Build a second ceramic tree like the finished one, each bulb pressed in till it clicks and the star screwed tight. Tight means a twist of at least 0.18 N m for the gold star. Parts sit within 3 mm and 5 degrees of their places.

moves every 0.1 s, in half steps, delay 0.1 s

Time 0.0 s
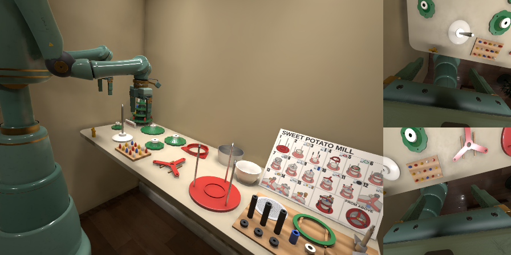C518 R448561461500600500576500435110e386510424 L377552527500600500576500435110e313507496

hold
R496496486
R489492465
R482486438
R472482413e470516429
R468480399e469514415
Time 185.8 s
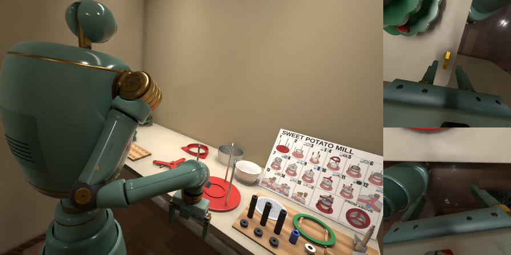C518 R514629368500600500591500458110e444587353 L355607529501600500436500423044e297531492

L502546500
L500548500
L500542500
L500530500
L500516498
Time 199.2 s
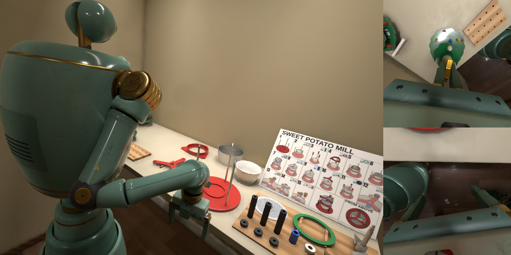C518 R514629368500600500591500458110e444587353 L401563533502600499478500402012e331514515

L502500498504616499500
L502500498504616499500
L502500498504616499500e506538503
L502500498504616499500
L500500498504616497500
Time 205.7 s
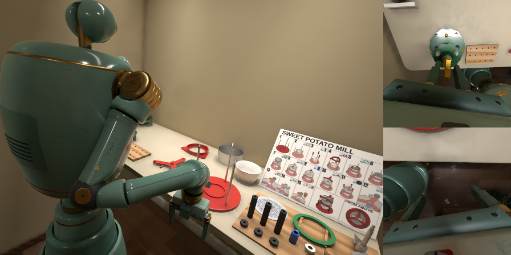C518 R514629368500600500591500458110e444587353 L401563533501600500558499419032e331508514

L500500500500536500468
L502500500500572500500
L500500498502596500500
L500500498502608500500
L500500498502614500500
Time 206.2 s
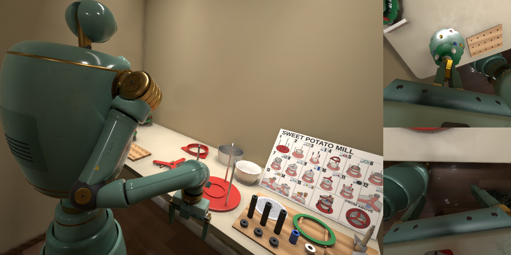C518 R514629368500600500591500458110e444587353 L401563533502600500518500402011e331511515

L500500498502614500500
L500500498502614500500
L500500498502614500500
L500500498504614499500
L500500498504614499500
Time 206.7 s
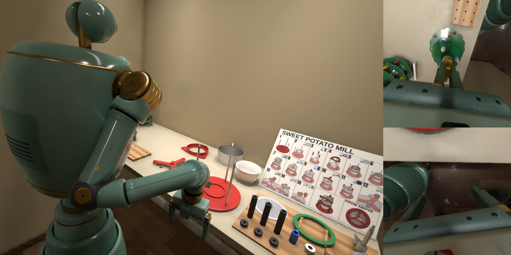C518 R514629368500600500591500458110e444587353 L401563533501600499424500435011e331518516

L500500498504614499500
L500500498504612499500e504538501
L500500498504612497500
L500498500504612497500
L500498500504604497500
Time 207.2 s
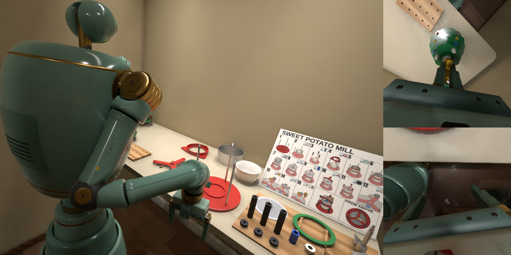C518 R514629368500600500591500458110e444587353 L401563533501600499405501532011e333526517

L500498498504582497540
L500498498504516497540
L500500498502450498540
L500500500500408498521
L502498500498392498500
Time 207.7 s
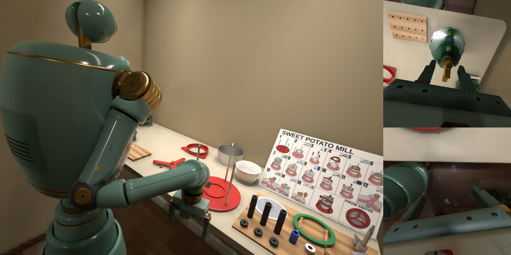C518 R514629368500600500591500458110e444587353 L401564533501600500423501564068e333529517

L500498500498386498500
L500498498500388498500e496478499
L500498500500386500500
L500498500498386500500
L500500500498386498500
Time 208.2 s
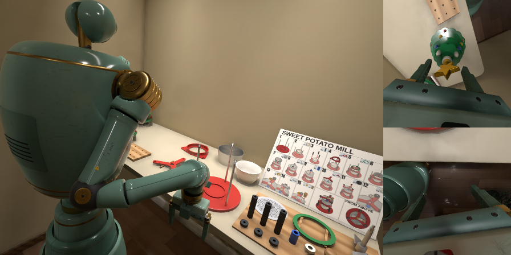C518 R514629368500600500591500458110e444587353 L401563533501600500405501469072e332521516

L500500500498386498500
L500498500498386500500
L500498500498388500484
L500500500500388500500
L498500500500388500474
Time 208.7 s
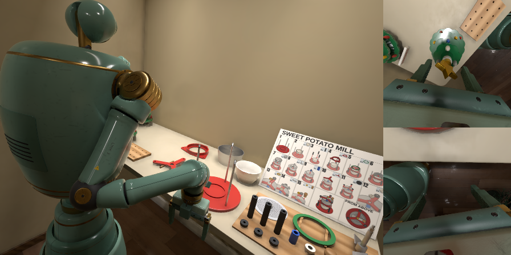C518 R514629368500600500591500458110e444587353 L401563533502600500479500402058e331514515

L500498500500398498500
L500498500498420498468
L500498500498482500500
L500500498500550500500
L500498498502592500500
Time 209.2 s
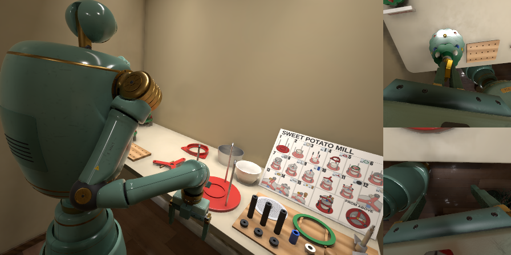C518 R514629368500600500591500458110e444587353 L401563533502600500549499413011e331509515

L500498498502608500500
L500498498502614500500
L500498498502614500500
L500498498504614499500
L500498498504614499500
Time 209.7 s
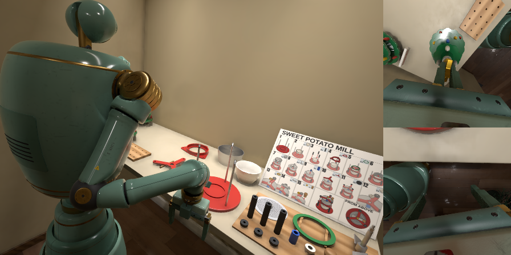C518 R514629368500600500591500458110e444587353 L401564533502600499458500409011e331515516

L500498498504614499500
L500498498504612499500
L500498498504614499500
L500498498504614499500
L500498498504614497500
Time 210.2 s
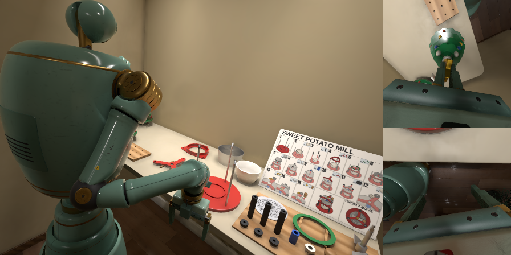C518 R514629368500600500591500458110e444587353 L401564533501600498400501491011e332522516

L500498500504612497500
L500498500504604497500e506538499
L500498500504588497500
L500498498503552496500
hold
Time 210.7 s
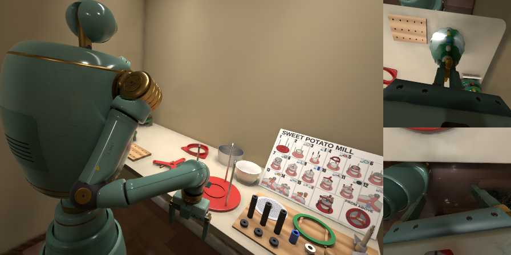C518 R514629368500600500591500458110e444587353 L401564533500600499435501576011e334530517

hold
L500498500502500498500
hold
L500498498502494498540
L500498498502464498540
L500498498500430498540
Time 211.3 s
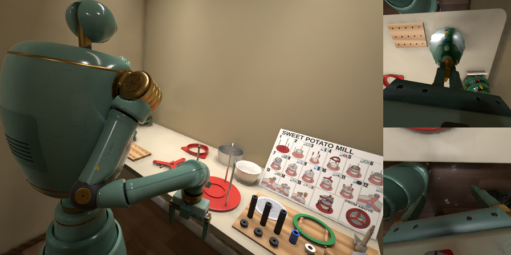C518 R514629368500600500591500458110e444587353 L401564533501600500441501581026e334531517

L500498498500404498520
L500498500500392498500
L500498500498388498500
L500500500498386498500
L500500500498386500500
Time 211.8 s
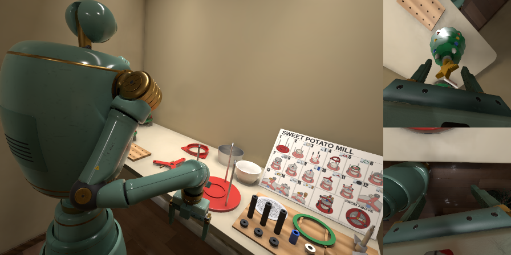C518 R514629368500600500591500458110e444587353 L401563533502600500400502510072e332524516

L502498500498386500500
L502498500498386498500
L500498500500388498500
L498498500498388500500
L500498500498386500484
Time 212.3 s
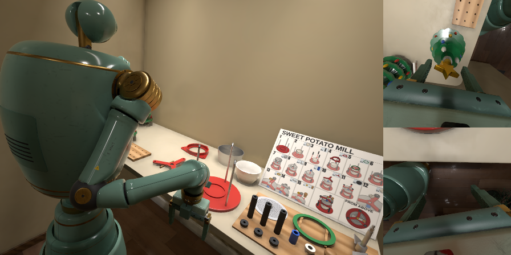C518 R514629368500600500591500458110e444587353 L401564533502600500441501419072e331516516

L500500500498386500500
L500500500500388500469e497480496
L498498500500398498500
L500498500498420498468
L500500498498484500500
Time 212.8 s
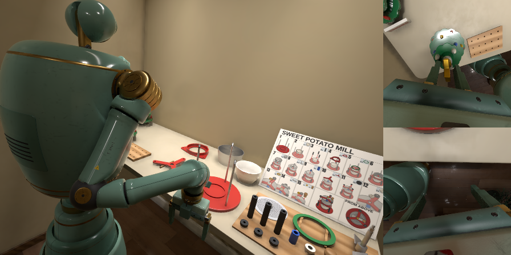C518 R514629368500600500591500458110e444586353 L401563533502600501538500407032e331510515

L500500500500550500500
L500500500502592500500
L500500498502608502500
L502500498502614502500
L502498498502614502500
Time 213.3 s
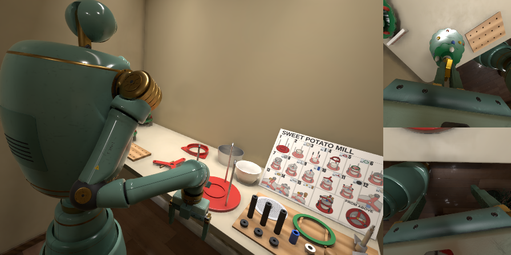C518 R514629368500600500591500458110e444587353 L401563533502600500498500400011e331513515

L502498498502614500500
L500498498504614499500
L500498498504614499500
L500498498504614499500
L500498498504614499500
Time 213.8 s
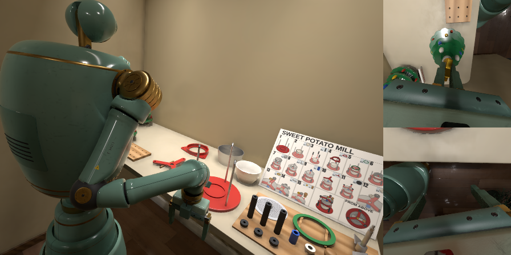C518 R514629368500600500591500458110e444587353 L401564533501600499413501451011e331520516

L500498498504614499500
L500498498504614497500
L500498498504612497500
L500498500504602497500
L500498500504582497540
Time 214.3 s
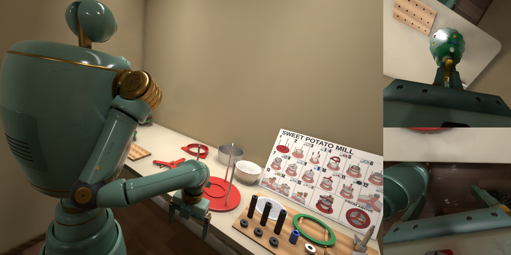C518 R514629368500600500591500458110e444587353 L401564533500600499414501551011e333527517

L500498498504518497540e498516498
L500498498502450498540
L500500500500408498520
L502500500498392498500
L500500498498386498500
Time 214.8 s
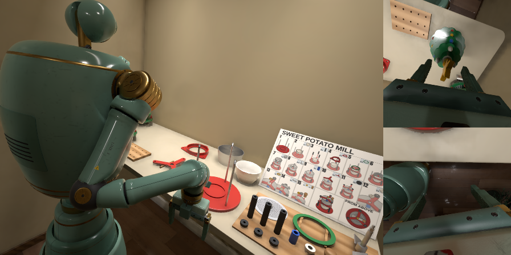C518 R514629368500600500591500458110e444587353 L401563533501600500413501549071e333527516

L500498500500386498500
L500498500500388500500
L502498500498386500500
L500498500498386498500
L500498500498388498500
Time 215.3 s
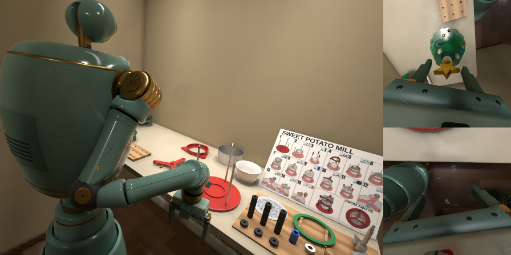C518 R514629368500600500591500458110e444587353 L401564533501600500414501449071e331519516

L500500500498388500500
L500500500498388500484
L500498500500386500500
L498498500500388498469
L498498500498398498500
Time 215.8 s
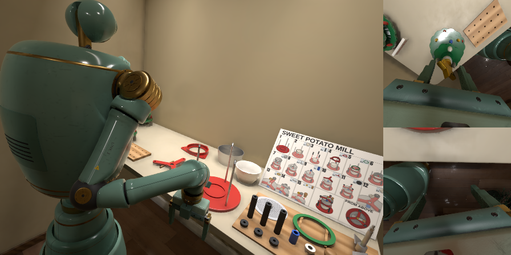C518 R514629368500600500591500458110e444587353 L401564533501600500500500400055e331511515

L500498500498412498500
L500498500500448500500
L500500500500482500500
hold
hold
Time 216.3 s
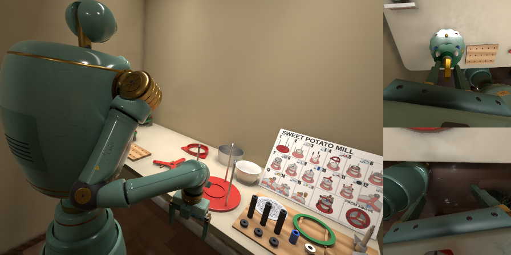C518 R514629368500600500591500458110e444587353 L401563533502600500558499419032e331507514

L500498498500536500468
L500498498500572500500
L500500498502596502500
L500500500502608502500
L500500498502614502500
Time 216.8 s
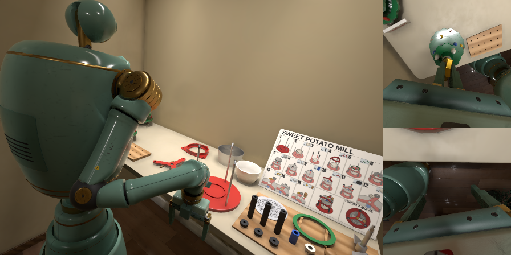C518 R514629368500600500591500458110e444587353 L401563533502600500519500402011e331510515

L500500498502614500500
L500500498502614500500
L500500498504614499500
L500500498504614499500
L500500498504614499500
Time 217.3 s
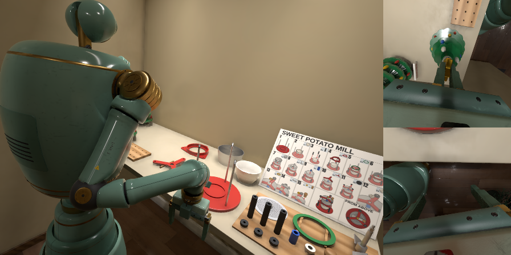C518 R514629368500600500591500458110e444587353 L401563533502600499425501434011e331517516

L500500498504614499500e502536502
L500500498504614499500
L500500500504614497500
L500500500504612497500
L500498498504602497500
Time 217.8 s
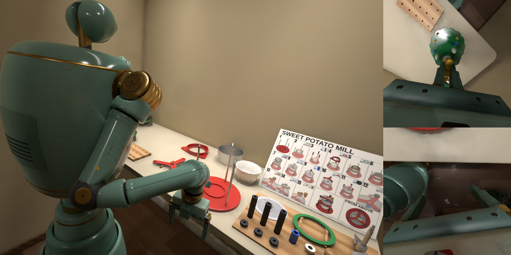C518 R514629368500600500591500458110e444587353 L401563533501600499405501533011e333525517

L500498498504580497540
L500498500502518498540
L500498498502450498540
L500500498502408498531
L500500500500392498500e492480499
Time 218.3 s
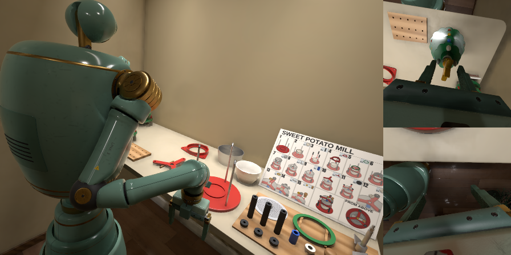C518 R514629368500600500591500458110e444587353 L401563533501600500423501564051e333528516

L500498500498386498500
L502498500498386498500
L502498500500386498500
L500500500500386500500
L500500500498386500500
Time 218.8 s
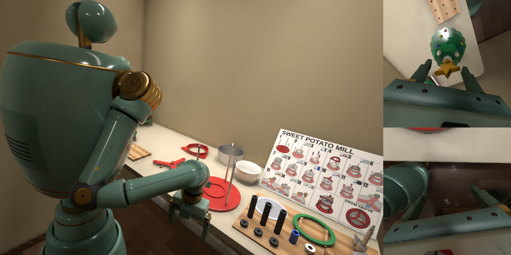C518 R514629368500600500591500458110e444587353 L401563533502600500405502468072e331521516

L500498500498388498500
L500498500498388498500
L498498500498386498484
L500500500498386500500
L500500500498390500476
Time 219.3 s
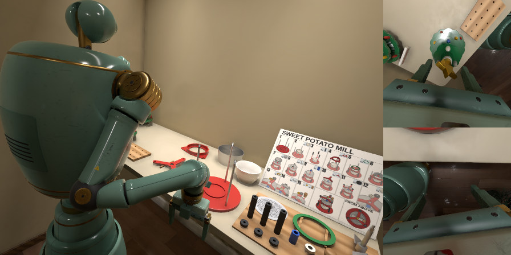C518 R514629368500600500591500458110e444587353 L401563533502600500480500402056e331513515

L500498500498398500500
L498498500500416500468
L500498500500466500500
L500500500500514500500
L500500500500538500500
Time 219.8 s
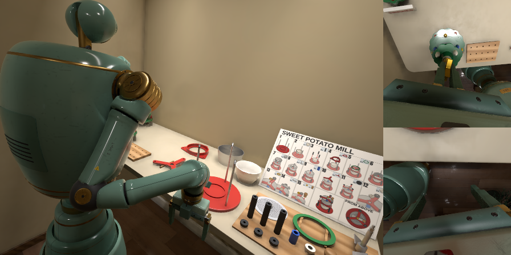C518 R514629368500600500591500458110e444587353 L401563533501600500553499415011e331508515

L500502500502542500500
L500502500502542500500
L500504500500542500500
L500506500500542500500
L500506500502540500500
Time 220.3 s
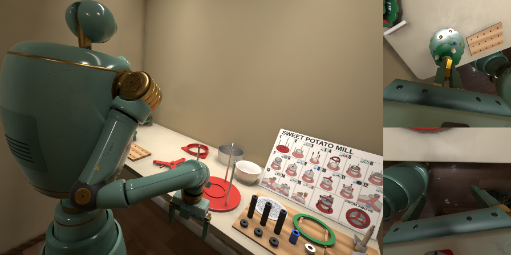C518 R514629368500600500591500458110e444587353 L401563533502600500521499402011e331510515

L500506500502528500500
hold
hold
L500506500500504500533
hold
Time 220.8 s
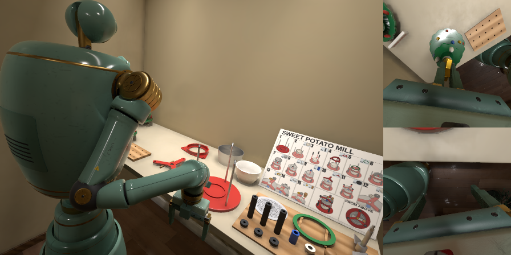C518 R514629368500600500591500458110e444587353 L401563533502600500504500400011e331512515

L500504500
hold
hold
hold
hold
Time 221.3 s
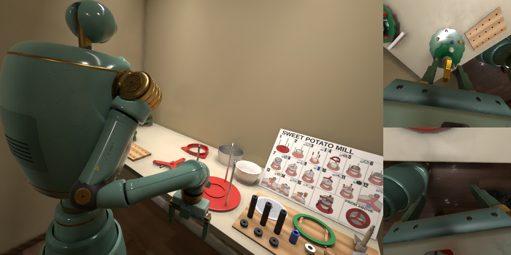C518 R514629368500600500591500458110e444587353 L401564533502600500502500400044e331512515

L500480500
L500460498
L500444498
L498438498
L494438497
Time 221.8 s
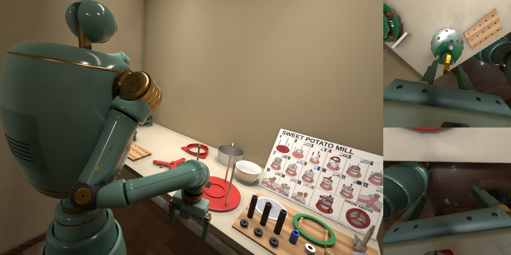C518 R514629368500600500591500458110e444587353 L401556533502600500502500400044e331508515

L487444490
L469460476
L449480462
L431498451
L422510444498500500500
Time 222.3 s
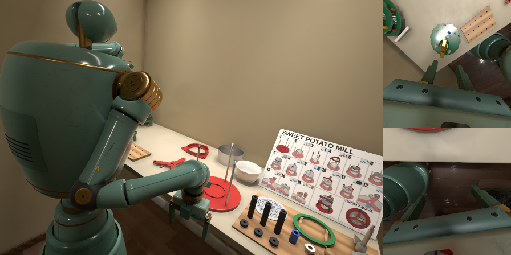C518 R514629368500600500591500458110e444587353 L393545527502600500502500400044e325502511

L424514444
L433510448
L449506462
L464502475
L482500486
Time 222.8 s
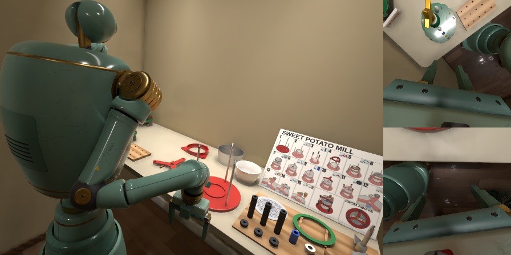C518 R514629368500600500591500458110e444587353 L376548515503600500502500400044e307507500

hold
hold
hold
hold
hold
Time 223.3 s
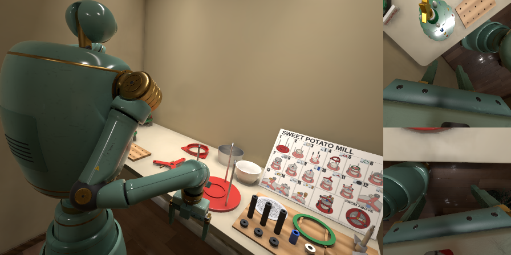C518 R514629368500600500591500458110e444587353 L375548514502600499502499400044e305507499

hold
hold
hold
hold
hold
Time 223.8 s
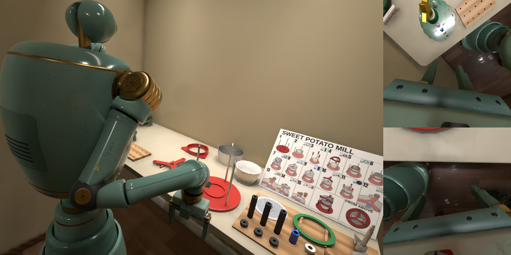C518 R514629368500600500591500458110e444587353 L375548514502600499502499400044e305507499

done
